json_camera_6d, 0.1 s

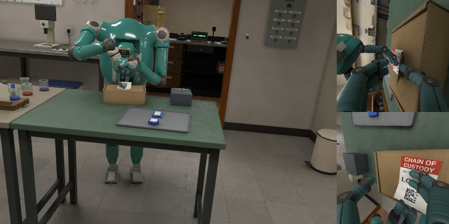R -217 -170 1710, 46 83 31, -88 47 3, 74, tips 0 -48 145, 12 44 146, -12 42 146. L -255 -187 1758, -13 62 -78, -11 77 63, 22, tips 0 23 146, 12 -17 147, -12 -16 147. Base. Camera 1334, 7 -95 -32
{"right": {"position": [-0.217, -0.170, 1.710], "rotation": [0.125, 0.288, -0.949, -0.881, 0.472, 0.027], "gripper": 0.074, "thumb": [0.000, -0.048, 0.145], "index": [0.012, 0.044, 0.146], "middle": [-0.012, 0.042, 0.146]}, "left": {"position": [-0.255, -0.187, 1.758], "rotation": [-0.986, -0.164, 0.029, -0.109, 0.768, 0.631], "gripper": 0.022, "thumb": [0.000, 0.023, 0.146], "index": [0.012, -0.017, 0.147], "middle": [-0.012, -0.016, 0.147]}, "base": [0.000, 0.000, 0.000]}

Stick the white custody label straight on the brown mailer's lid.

{"right": {"position": [-0.216, -0.163, 1.712], "rotation": [0.127, 0.293, -0.948, -0.877, 0.479, 0.031], "gripper": 0.083, "thumb": [0.000, -0.048, 0.145], "index": [0.012, 0.052, 0.147], "middle": [-0.012, 0.053, 0.147]}, "left": {"position": [-0.256, -0.189, 1.764], "rotation": [-0.986, -0.166, 0.030, -0.110, 0.767, 0.632], "gripper": 0.022, "thumb": [0.000, 0.023, 0.145], "index": [0.012, -0.017, 0.147], "middle": [-0.012, -0.017, 0.147]}, "base": [0.000, 0.000, 0.000]}
